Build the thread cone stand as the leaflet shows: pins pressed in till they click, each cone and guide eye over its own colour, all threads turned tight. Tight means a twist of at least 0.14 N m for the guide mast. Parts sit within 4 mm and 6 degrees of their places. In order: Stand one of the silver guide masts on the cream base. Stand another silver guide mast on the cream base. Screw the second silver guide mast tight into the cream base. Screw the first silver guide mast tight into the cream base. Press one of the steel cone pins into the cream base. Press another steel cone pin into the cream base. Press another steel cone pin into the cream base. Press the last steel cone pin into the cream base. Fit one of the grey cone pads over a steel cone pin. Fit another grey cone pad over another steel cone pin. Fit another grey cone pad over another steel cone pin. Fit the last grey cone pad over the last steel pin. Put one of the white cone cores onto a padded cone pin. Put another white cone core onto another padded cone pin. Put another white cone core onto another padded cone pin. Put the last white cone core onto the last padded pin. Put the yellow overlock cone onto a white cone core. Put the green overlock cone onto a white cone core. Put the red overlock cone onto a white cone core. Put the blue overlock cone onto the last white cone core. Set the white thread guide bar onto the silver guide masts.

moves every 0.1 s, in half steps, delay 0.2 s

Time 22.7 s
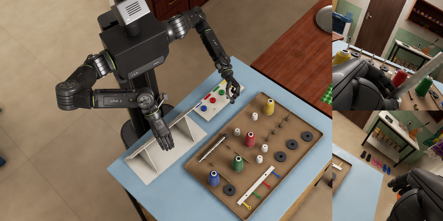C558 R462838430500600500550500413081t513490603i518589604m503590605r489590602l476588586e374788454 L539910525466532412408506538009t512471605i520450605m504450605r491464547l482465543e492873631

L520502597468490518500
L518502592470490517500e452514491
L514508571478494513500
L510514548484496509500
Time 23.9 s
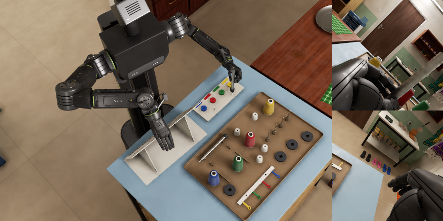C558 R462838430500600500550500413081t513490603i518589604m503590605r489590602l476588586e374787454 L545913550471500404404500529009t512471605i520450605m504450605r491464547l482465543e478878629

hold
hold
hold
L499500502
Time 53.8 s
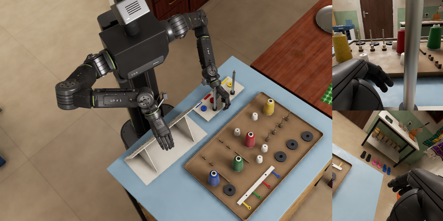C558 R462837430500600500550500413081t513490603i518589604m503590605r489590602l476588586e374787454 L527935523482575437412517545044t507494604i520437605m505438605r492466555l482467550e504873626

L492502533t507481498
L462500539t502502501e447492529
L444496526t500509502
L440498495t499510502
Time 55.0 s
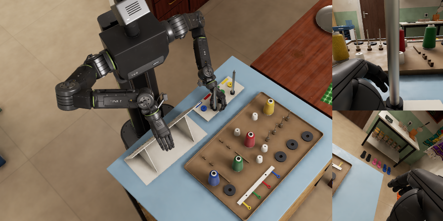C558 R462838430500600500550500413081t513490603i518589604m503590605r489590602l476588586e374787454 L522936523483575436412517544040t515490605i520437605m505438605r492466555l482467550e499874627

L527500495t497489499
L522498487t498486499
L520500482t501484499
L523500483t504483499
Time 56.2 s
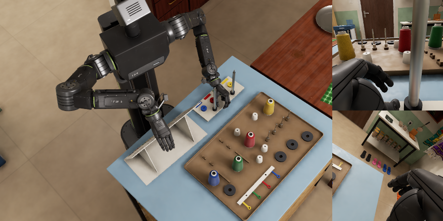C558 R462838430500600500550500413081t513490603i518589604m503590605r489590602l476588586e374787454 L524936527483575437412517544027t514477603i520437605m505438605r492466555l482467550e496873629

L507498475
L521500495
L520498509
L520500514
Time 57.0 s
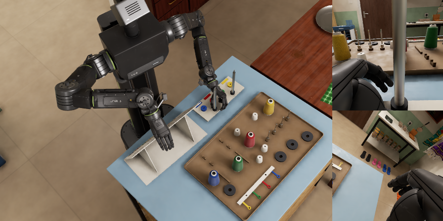C558 R462837430500600500550500413081t513490603i518589604m503590605r489590602l476588586e374787454 L524936524483575436412517544042t514492605i520437605m505438605r492466555l482467550e500874627

L520500482t499483498
L523500483t503482499
L527502491t506479498
L513504511t508482498e492498505
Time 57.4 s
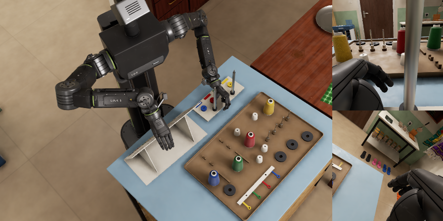C558 R462837430500600500550500413081t513490603i518589604m503590605r489590602l476588586e374787454 L527935523482575437412517545043t506493604i520437605m505438605r492466555l482467550e504873626

L488500538t503501500e465488526
L461498543t501508502
L444496526t500510502
L443498494
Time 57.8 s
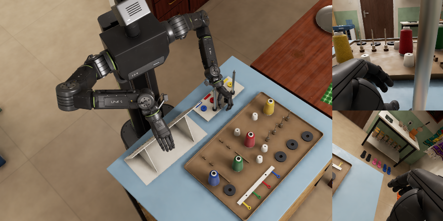C558 R462838429500600500550500413081t513490603i518589604m503590605r489590602l476588586e374787454 L529936525482575437412517545026t513476603i520437605m505438605r492466555l482467550e500872628

L452500470
L478500466
L506498479
L518498496
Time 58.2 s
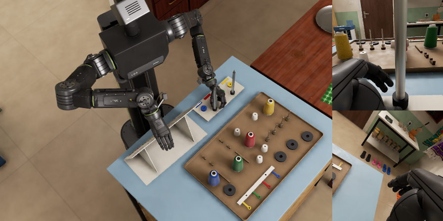C558 R462838430500600500550500413081t513490603i518589604m503590605r489590602l476588586e374787454 L520936524483575436412517544034t513484605i520437605m505438605r492466555l482467550e496875628

L520498509t500499500
L521500512
L524500511t498494499
L526500503t497491499
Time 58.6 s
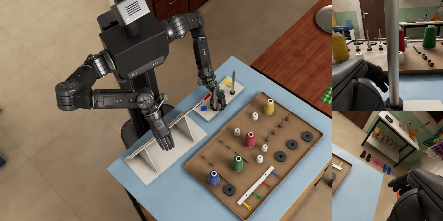C558 R462837430500600500550500413081t513490603i518589604m503590605r489590602l476588586e374787454 L522936523483575436412517544040t515489605i520437605m505438605r492466555l482467550e498874627

L525500496t497488499
L522500487t498486499
L520500482t500484498
L523500483t503483498
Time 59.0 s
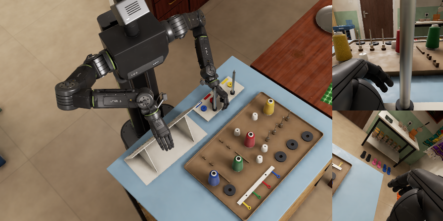C558 R462837430500600500550500413081t513490603i518589604m503590605r489590602l476588586e374787454 L526936524482575437412517545042t510492605i520437605m505438605r492466555l482467550e501873627

L528502489t505480498
L513502511t508482498e493496506
L488500538t503501501e467488526
L461498543t501508502
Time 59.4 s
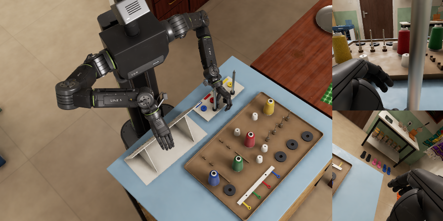C558 R462838430500600500550500413081t513490603i518589604m503590605r489590602l476588586e374787454 L530936521482575437412517545027t511477603i520437605m505438605r492466555l482467550e504873625

L447496529
L459498513t500506501
L478500503t500503500
hold
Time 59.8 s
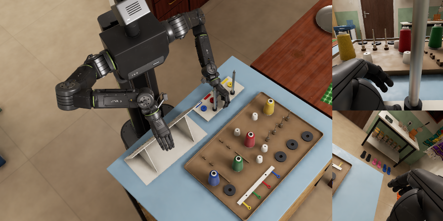C558 R462837430500600500550500413081t513490603i518589604m503590605r489590602l476588586e374787454 L524936527483575436412517544032t513482604i520437605m505438605r492466555l482467550e496872630

hold
hold
L482498485
L470498470
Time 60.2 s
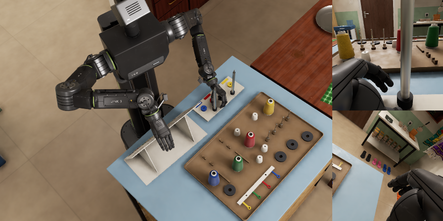C558 R462838430500600500550500413081t513490603i518589604m503590605r489590602l476588586e374787454 L522936527483575437412517544034t513484604i520437605m505438605r492466555l482467550e495872630

L483498466
L506498479
L520498497
L520500509
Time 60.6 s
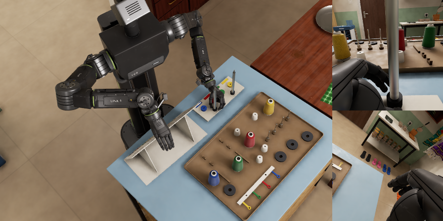C558 R462837430500600500550500413081t513490603i518589604m503590605r489590602l476588586e374787454 L519936523483575436412517544034t513484604i520437605m505438605r492466555l482467550e496875628

L520500514t499496500
L524500511t498494500
L526498503t497492500
L525500494t497490499
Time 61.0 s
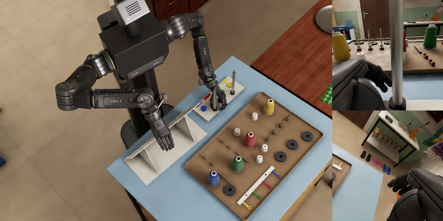C558 R462837430500600500550500413081t513490603i518589604m503590605r489590602l476588586e374787454 L523936524483575436412517544040t514490605i520437605m505438605r492466555l482467550e499874628

L522500487t498487499
L518500481t501486499
L521500484t504485499
L524502492t506484499
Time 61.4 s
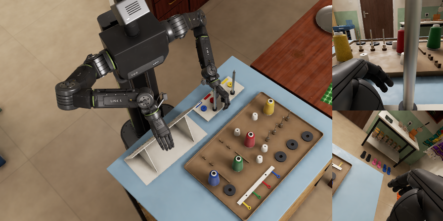C558 R462837430500600500550500413081t513490603i518589604m503590605r489590602l476588586e374787454 L526936523482575437412517545041t508491605i520437605m505438605r492466555l482467550e501873627

L511500517t505493499
L487498540t502503500e467488526
L461498543t500507501e450490531
L444498524e450500520
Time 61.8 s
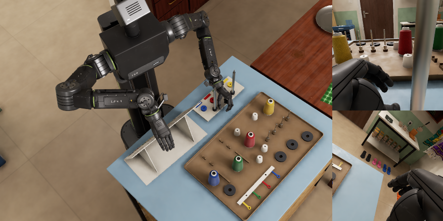C558 R462838429500600500550500413081t513490603i518589604m503590605r489590602l476588586e374787454 L530936523482575437412517545027t513477603i520437605m505438605r492466555l482467550e502873627

L443500494e467512503
L452500470t500502500e490520488
L478500466
L506498477
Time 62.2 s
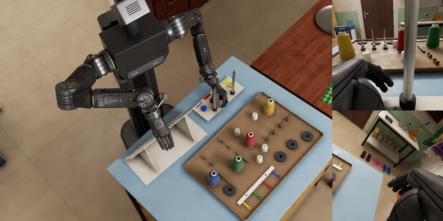C558 R462837430500600500550500413081t513490603i518589604m503590605r489590602l476588586e374787454 L521936526483575436412517544033t512483605i520437605m505438605r492466555l482467550e496874629

L520498497
L520498509
L520500514t500495500
L524500511
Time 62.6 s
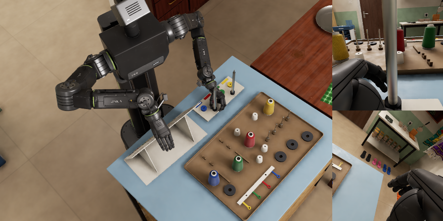C558 R462838430500600500550500413081t513490603i518589604m503590605r489590602l476588586e374787454 L521936522483575436412517544039t513489605i520437605m505438605r492466555l482467550e498874627

L525500503t499492500
L525498494t498490499
L522498487t499488499
L520500482t500486499
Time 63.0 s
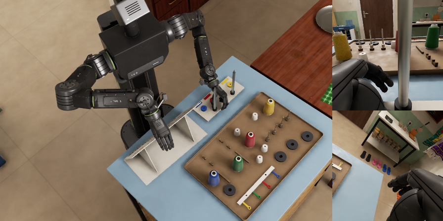C558 R462837430500600500550500413081t513490603i518589604m503590605r489590602l476588586e374787454 L525936524482575437412517545042t513492605i520437605m505438605r492466555l482467550e500873627

L523502483t503484499
L527502491t505481498
L512502513t508482498
L488500538t503499500
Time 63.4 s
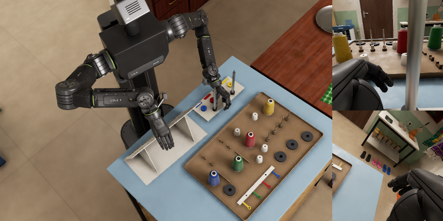C558 R462837430500600500550500413081t513490603i518589604m503590605r489590602l476588586e374787454 L529936522482575437412517545035t509485604i520437605m505438605r492466555l482467550e504874625

L462498541t500507501
L444498526e449498522
L441498493t499506501
L450500469
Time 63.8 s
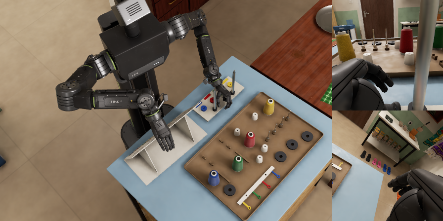C558 R462837430500600500550500413081t513490603i518589604m503590605r489590602l476588586e374787454 L526936527483575437412517544030t513480604i520437605m505438605r492466555l482467550e497872629

L481500465
L506498479
L520498499
L520498509
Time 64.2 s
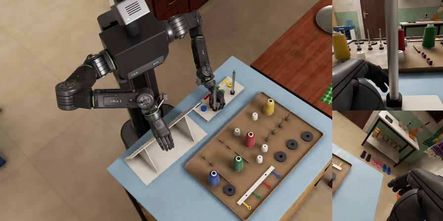C558 R462838429500600500550500413081t513490603i518589604m503590605r489590602l476588586e374787454 L520936522483575436412517544034t512484605i520437605m505438605r492466555l482467550e497875627

L521500512
L524500511t499494499
L526500503t498492499
L525500496t498490499
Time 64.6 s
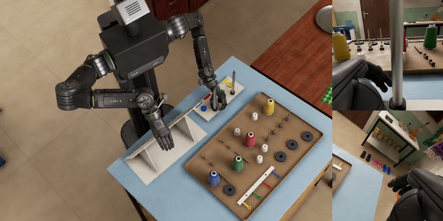C558 R462837430500600500550500413081t513490603i518589604m503590605r489590602l476588586e374787454 L523936523483575436412517544041t514490605i520437605m505438605r492466555l482467550e498874628

L522498487t499488499
L518498481t501487499
L523500483t504485499
L526502493t507484499
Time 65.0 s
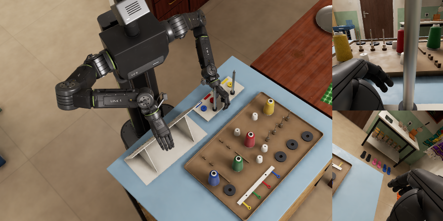C558 R462837430500600500550500413081t513490603i518589604m503590605r489590602l476588586e374787454 L527936523482575437412517545041t508491604i520437605m505438605r492466555l482467550e502873626

L511500517t505494500
L487498540t501504501
L461498543t500507501e450490531
L444498526e450498520
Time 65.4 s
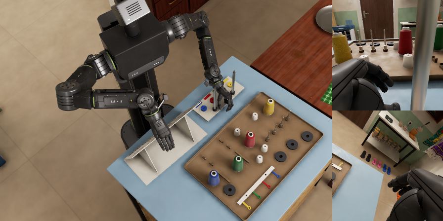C558 R462838429500600500550500413081t513490603i518589604m503590605r489590602l476588586e374787454 L530936522482575437412517545027t513476603i520437605m505438605r492466555l482467550e504874626

L441500493e470510502
L450500469t500502500
L481500465
L506498477
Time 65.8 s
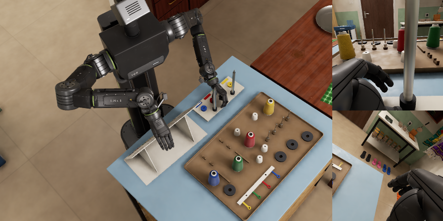C558 R462837430500600500550500413081t513490603i518589604m503590605r489590602l476588586e374787454 L521936526483575436412517544033t513483604i520437605m505438605r492466555l482467550e495874629

L520498497
L520498509
L520500514t500496500
L524500511t499493500
